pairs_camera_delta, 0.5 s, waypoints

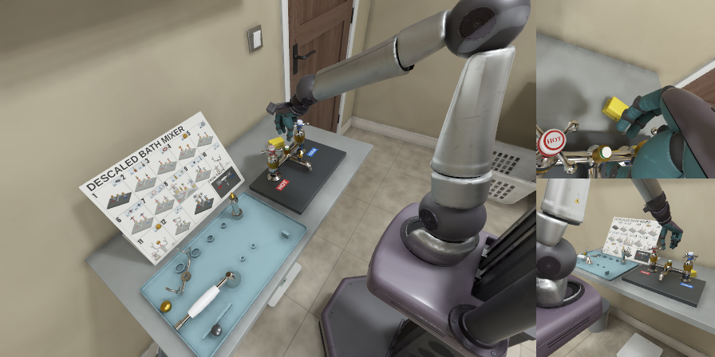R 60 -156 869, 6 69 72, -43 -63 64, 35, tips 15 22 124, 23 72 125, 6 72 125, -10 40 66, -22 39 59. Base. Camera 1504, -9 -70 -71

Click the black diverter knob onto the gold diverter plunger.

position x=-59 y=+105 z=-127 rotation rx=-3.3 ry=-25.8 rz=-26.8 grip=+1 thumb thumb_x=+0 thumb_y=+0 thumb_z=+0 index index_x=+0 index_y=+0 index_z=+0 middle middle_x=+0 middle_y=+0 middle_z=+0 ring ring_x=+0 ring_y=+0 ring_z=+0 little little_x=+0 little_y=+0 little_z=+0 | base forward=+0 left=+0 turn_left=+0.0
